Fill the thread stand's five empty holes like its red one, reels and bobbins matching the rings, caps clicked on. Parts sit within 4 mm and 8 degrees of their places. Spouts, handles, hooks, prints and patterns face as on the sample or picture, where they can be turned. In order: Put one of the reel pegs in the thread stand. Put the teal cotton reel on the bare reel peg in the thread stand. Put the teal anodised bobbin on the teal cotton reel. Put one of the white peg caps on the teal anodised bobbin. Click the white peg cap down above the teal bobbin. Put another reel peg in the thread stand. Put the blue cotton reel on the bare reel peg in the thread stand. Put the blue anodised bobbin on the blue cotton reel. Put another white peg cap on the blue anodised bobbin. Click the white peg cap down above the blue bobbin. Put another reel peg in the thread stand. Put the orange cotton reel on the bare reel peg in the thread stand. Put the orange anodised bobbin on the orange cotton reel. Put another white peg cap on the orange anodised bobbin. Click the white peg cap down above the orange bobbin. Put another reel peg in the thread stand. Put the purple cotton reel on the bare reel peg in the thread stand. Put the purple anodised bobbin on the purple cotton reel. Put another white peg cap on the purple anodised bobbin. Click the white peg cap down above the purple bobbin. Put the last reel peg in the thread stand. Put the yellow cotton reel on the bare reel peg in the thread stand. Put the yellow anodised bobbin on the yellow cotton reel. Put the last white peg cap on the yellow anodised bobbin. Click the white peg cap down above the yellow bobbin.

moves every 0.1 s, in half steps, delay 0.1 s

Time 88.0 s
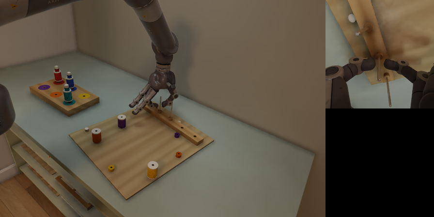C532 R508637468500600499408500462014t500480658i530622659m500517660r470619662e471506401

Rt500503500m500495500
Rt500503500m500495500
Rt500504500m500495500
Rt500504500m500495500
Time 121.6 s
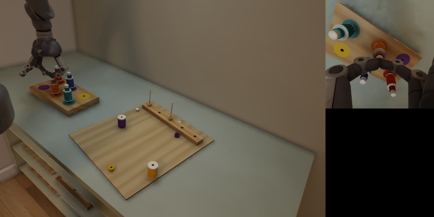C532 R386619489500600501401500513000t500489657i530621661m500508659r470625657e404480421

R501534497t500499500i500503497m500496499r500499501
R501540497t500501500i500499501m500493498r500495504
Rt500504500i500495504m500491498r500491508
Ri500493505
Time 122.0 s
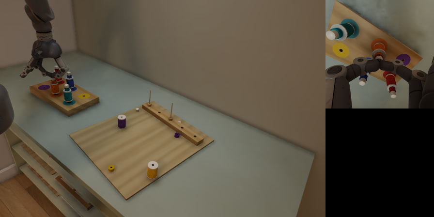C532 R386621489500600501401500513000t500488654i530619662m500507656r470621660e404481422

Ri500492506r500492506
R502534495i500492505r500492506
R502528495i500492505r500492506
R501496497i500493504r500492505
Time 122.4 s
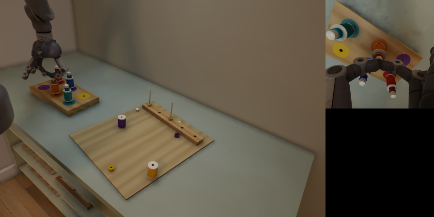C532 R386621489500600501401500513000t500488654i530609669m500507656r470612668e404481422

R505460497i500495503m500492499r500496503
R520434496t500501500i500502499m500498499r500503498
R543428486t500494500i500513491m500507500r500510492
R574456481t500490501i500515489m500513501r500516487
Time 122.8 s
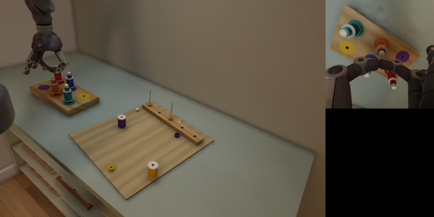C532 R389611488500600500401500513000t500488657i530606671m500507659r470609670e405476418

R598484479i500514490
R609498475i500510492m500508501r500510492
R610502473
R609504471497502499500
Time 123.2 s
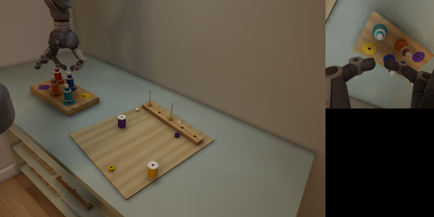C532 R410607483500600500401500513017t500479657i530623659m500519660r470624657e416469412

R608504474
R608504474i500501499
R610504473500500500500
R610504473e549504481
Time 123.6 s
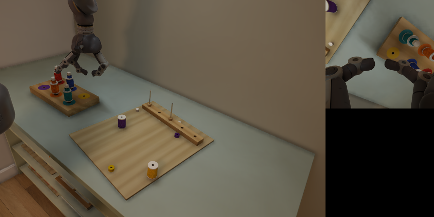C532 R434608477500600499401500514018t500478658i530624657m500520660r470625657e428469408

R609504475
R609504475
R610504473
R610504473
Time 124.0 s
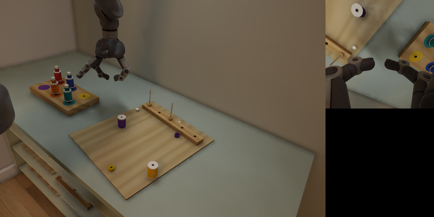C532 R458609471500600499401500513019t500478658i530625657m500520660r470625657e440470403

R608504474
R608504474
R608504474
R608504474
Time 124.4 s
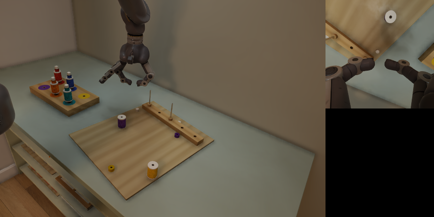C532 R483610464500600499401500513019t500478658i530625657m500520660r470625657e451474398

R608504474
R608504474
R607508474499500498500
R592520478
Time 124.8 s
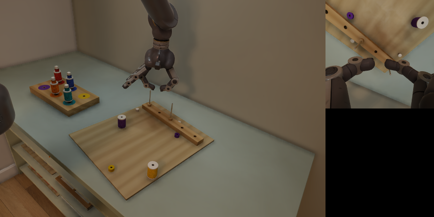C532 R507611459500600499401500513019t500478658i530625657m500520660r470625657e462480394

R575532483
R544536490
R518530495
R502516499
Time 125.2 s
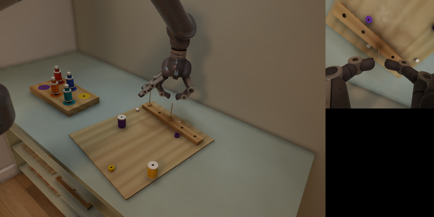C532 R520617455500600499401500513019t500478658i530625657m500520660r470625657e470490393

hold
R498500501
hold
R500504500
R498524501501500502500
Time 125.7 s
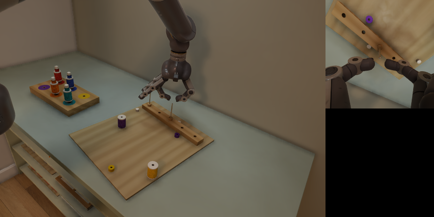C532 R520619455501600499401501513019t500478658i530625657m500520660r470625657e470491393

R498548501
R499574503
R499586503502500499500t500504500m500496500
R498572501t500505500m500495500
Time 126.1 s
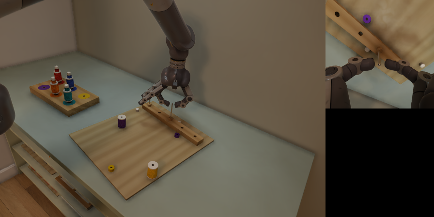C532 R520628455499600499401500514019t500478658i530625657m500520660r470625657e473498395

R499546498t500505500m500495500
R499520498t500504500m500495500
Rt500503500m500495500
Rt500503500m500495500
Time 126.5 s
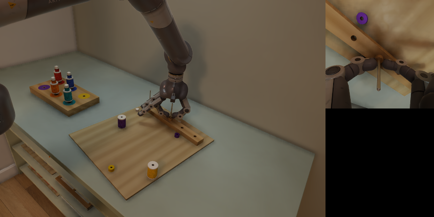C532 R520640455500600500401500514008t500483658i530625657m500515660r470625657e474506397

Rt500504500m500495500
R500500500t500504500m500495500
Rt500500499i500499501m500498498r500499501
R500498500t500502498i500494505m500495496r500496503
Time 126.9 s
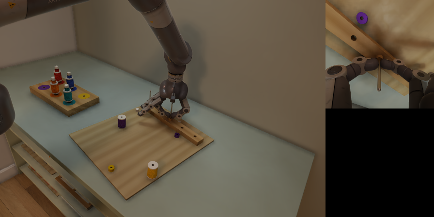C532 R520640455500600500401500514002t500486659i530625657m500510661r470625657e474506396

R500486500t500503497i500493506m500492495r500492507
R500472500i500492506m500493496r500493506
R498456501t500505497i500492506m500492496r500492506
R490446503t500505498i500492506r500492506
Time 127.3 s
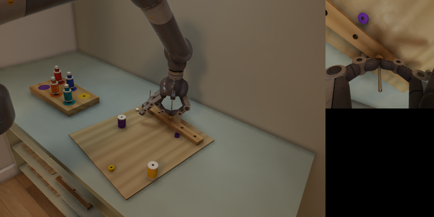C532 R520636455500600500401500514001t500485657i530617663m500509659r470618663e474503396

R466436509i500492505r500492506
R440434519i500492505r500492505
R417448527i500492505
R404470529t500504498i500492505r500497502
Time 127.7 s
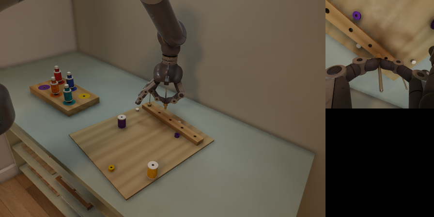C532 R510622458500600500401500513000t500486657i530607670m500509659r470607670e469491395

R401482531i500492505r500495503
R399486532i500493504e448468526
R396486531r500498501e446470527
R396488531i500498501r500499500e450474525
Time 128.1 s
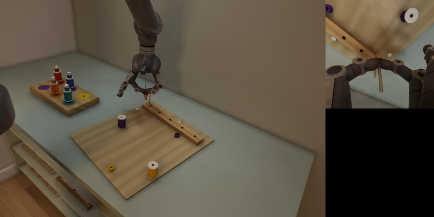C532 R488618465500600500401500514000t500486657i530598675m500509659r470602673e458482399

R397488533r500499500e451478522
R397488533i500499500r500497501e451482522
R397486533r500496502e450484520
R396486531e448486521
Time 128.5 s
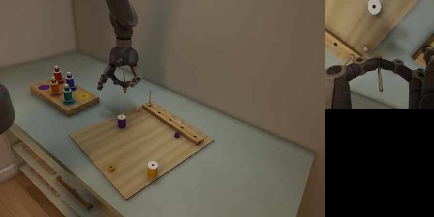C532 R466615472500600500401500514000t500486657i530596676m500509659r470600674e447477405

R398488530i500498500r500496502e448488521
R399488532e448490521
R397488533
R396488531
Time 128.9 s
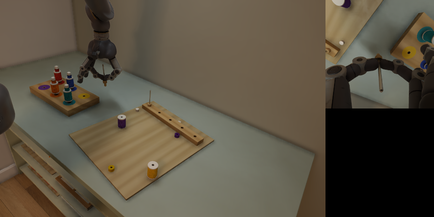C532 R443612480500600500401500514000t500486657i530594676m500509659r470596676e435474410

R398486530
R399486532501500502500
R399486532
R398488530
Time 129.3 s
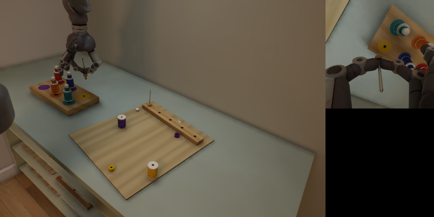C532 R420610487500600500401500514000t500486657i530594676m500509659r470596676e423473414

R397490533
R397492533
R397496533
R398504530
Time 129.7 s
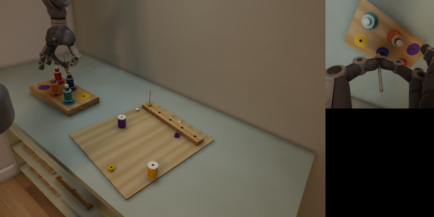C532 R395608495500600500401500514000t500486657i530594676m500509659r470596676e409477419

R401516531
R404532529
R414552526
R428568523
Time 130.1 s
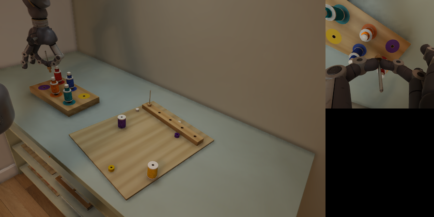C532 R376613500500600499401500514000t500486657i530594676m500509659r470596676e400483423

R454576516
R474574507
R488558504
R498536501
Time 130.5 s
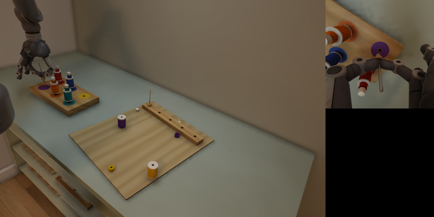C532 R366629503500600499401500514000t500486657i530594676m500509659r470596676e392498429

R500516500
hold
hold
hold
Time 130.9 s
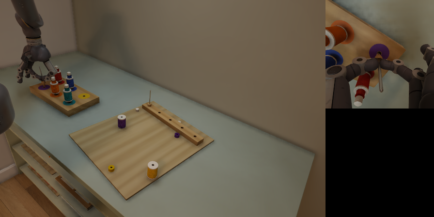C532 R366632503500600500401500514000t500486657i530594676m500509659r470596676e391501431

hold
R502504499502500504500
R502508499504500507500
R502510499504500507500
R499510498503500505500
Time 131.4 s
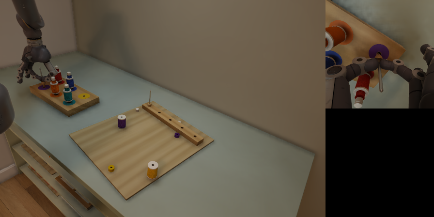C532 R366633503497600501401497514000t500486657i530594676m500509659r470596676e393501431

R499512498
R500512500
R500510500
R500510500
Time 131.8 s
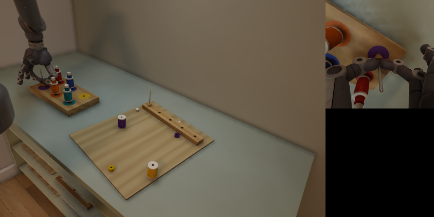C532 R366635503495600503401494514000t500486657i530594676m500509659r470596676e395502431

R500512500
R502512499
R502510499
R500510500
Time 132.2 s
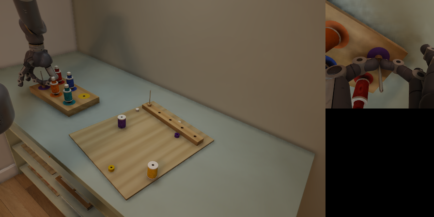C532 R366638503495600502401494514000t500486657i530594676m500509659r470596676e395504432

R500512500
R500516500
R500518500
R499520498
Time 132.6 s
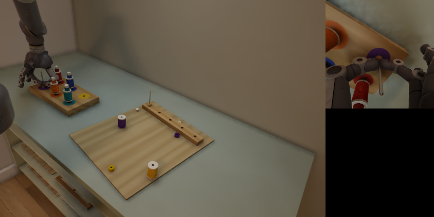C532 R366639503495600503401494514000t500486656i530594676m500509659r470596676e394505432

R499524498
R499524498
R499524498
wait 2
R499518498t500502500m500496499r500499500
R499512498t500501500m500499500r500499500
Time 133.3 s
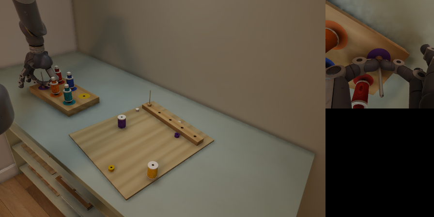C532 R366640503495600503401494514000t500486655i530594676m500509657r470596676e394505432

R499500498t500499500m500501500r500501500
R499490498t500497500m500502500r500501500
R500488500t500496500m500503500
hold
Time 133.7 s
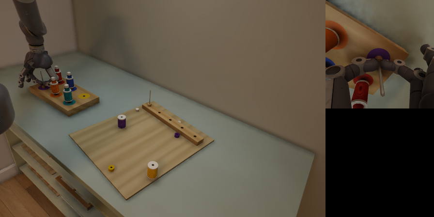C532 R366639503495600503401495514003t500485655i530594676m500511658r470596676e394504432

Rt500497500i500504498m500504500r500503498
Rt500498501i500517491m500504501r500515491
R499496498t500498502i500520489m500504502r500517490
R501478497i500517490m500503502r500516490
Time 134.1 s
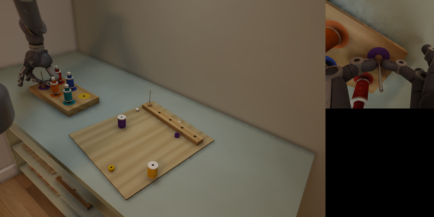C532 R366638503495600503401494514010t500481655i530599673m500515658r470600674e395504432

R500456500t500499502i500515490r500514490
R501426502i500511492r500511491
R504404498r500508493
R515406490i500503497
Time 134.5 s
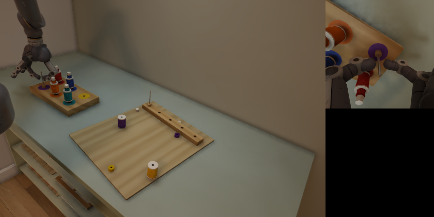C532 R366629503495600503401494514014t500480657i530621660m500518660r470620661e395497429

R534424479t500496500m500505500r500503498
R562454464497502499500t500488500i500501499m500513500
R587480451497504499500t500486500i500504496m500513500e542448468
R598496445497506499500
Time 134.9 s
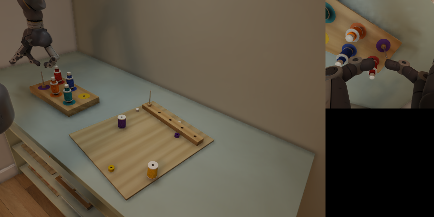C532 R373612499495600503401495514023t500476657i530621660m500522660r470625656e401482423

R598500445i500504496
R596502446499504498500i500504496m500502500
R598502445499506498500t500499501
R598502445
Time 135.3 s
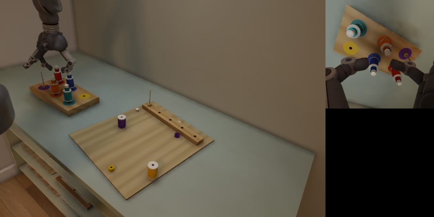C532 R395612487496600503402495518042t500466657i530622660m500531660r470625657e412473416

R597504443496504497500
R597504443496506497500
R598502445499506498500
R599502444499504498500
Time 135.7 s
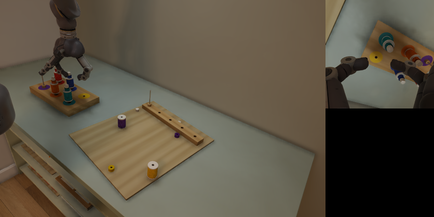C532 R416612474497600502402497521043t500465658i530622660m500532660r470625657e422468409

R598502445498504496500
R596502446498504496500
R596504446499504498500
R599506442497506499500
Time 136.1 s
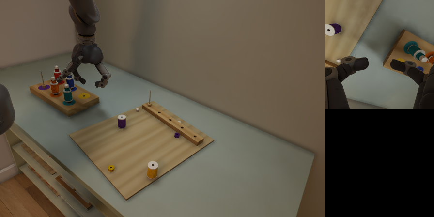C532 R438613462499600501403498524043t500465658i530622660m500532660r470625657e433465402

R598510445497506499500
R592526448499504498500
R585542452499504498500
R564558463499504498500
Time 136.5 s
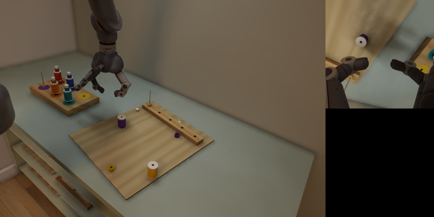C532 R459616450499600501404499528043t500465658i530622660m500532660r470625657e444465396

R542566477
R520558487499502498500
R507538496
R500516500
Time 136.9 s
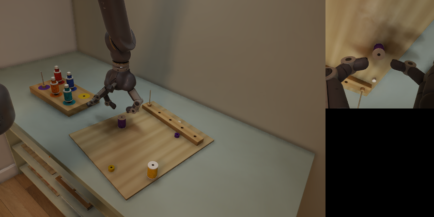C532 R469629444499600500405499530043t500465658i530622660m500532660r470625657e452474398

hold
hold
R500500500
R500504500
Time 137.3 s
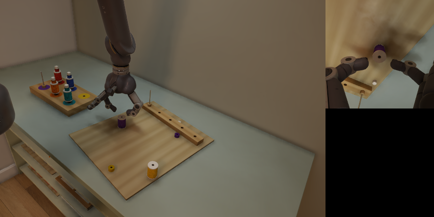C532 R469631444500600500405500530043t500465658i530622660m500532660r470625657e453475399

R498522501e497514515
R499540503t500506500i500503497m500496500
R499542503t500507500m500495500
R500534500502500499500m500495500
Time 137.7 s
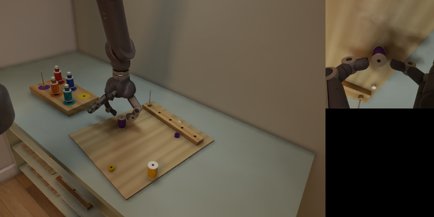C532 R469637444500600500405500530039t500468658i530622660m500530660r470625657e453479402

R499518498t500504500m500495500
Rm500495500
R500500500t500498500m500499500
Rt500500498i500502498m500497498r500498502
Rt500503498i500498502m500494497r500494505
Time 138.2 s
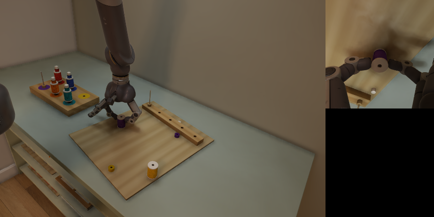C532 R469640444500600500405500530031t500472658i530621660m500526660r470625657e453482404

Rt500504498i500494505m500493497r500491508
R500496500t500506498i500492506m500492497r500492507
R498480501i500492506r500492506
R496462502i500494504r500492506
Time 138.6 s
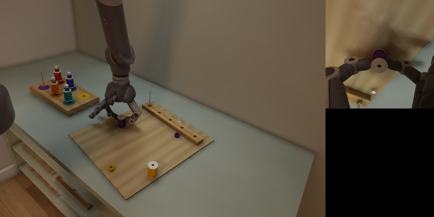C532 R469640444500600500405500530029t500472657i530616665m500524659r470617663e453482404

R485438510i500494504r500494504
R467420520i500495503
R445422529i500495503
R431434537i500495503r500502499
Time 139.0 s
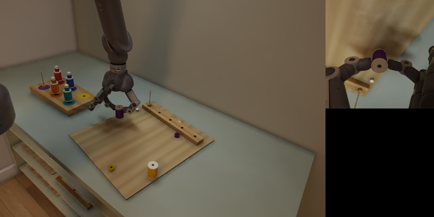C532 R466627446500600501405500530029t500472657i530608670m500524659r470606672e449473399

R422450544
R416462550i500496502
R412470552
R411474550
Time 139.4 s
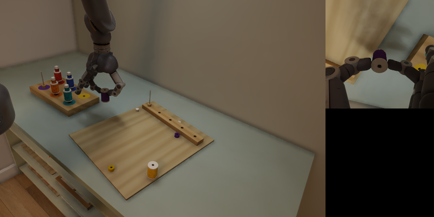C532 R449616456500600501405500530029t500472657i530603673m500524659r470606672e437465400

R413476549i500497501
R412476552
R411476550i500497501
R411474550i500496501
